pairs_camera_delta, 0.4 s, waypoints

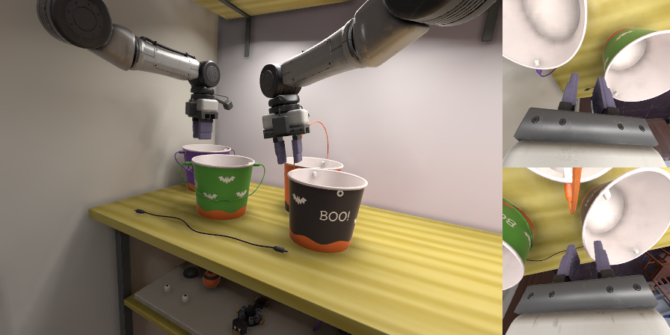R 89 -23 608, 13 98 12, 90 -7 -43, 27. L -149 -99 794, -6 98 21, 59 20 -78, 27. Base. Camera 275, 6 -98 -21

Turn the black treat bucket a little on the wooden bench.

R: position x=+5 y=+51 z=+7 | L: position x=+0 y=+0 z=+0 | base forward=+0 left=+0 turn_left=+0.0
